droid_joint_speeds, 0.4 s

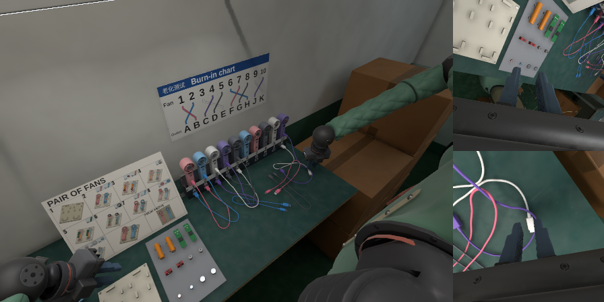R joints 85 69 -122 127 -125 63 -82, 538 -374 52, 12 -7 -99, -50 -87 0, 18. L joints 109 104 -119 126 -75 66 -147, 485 513 255, 14 -48 -87, 24 -83 50, 24. Torso joints 795. Base. Camera 122 372 842, 64 -40 -66, -57 -82 -5

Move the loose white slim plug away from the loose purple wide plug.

[-0.13, -0.07, 0.00, -0.08, -0.09, -0.07, 0.16, 0.84, 0.00, 0.00, 0.00, 0.00, 0.00, 0.00, 0.00, 0.78, 0.001, 0.000, 0.000, 0.000]
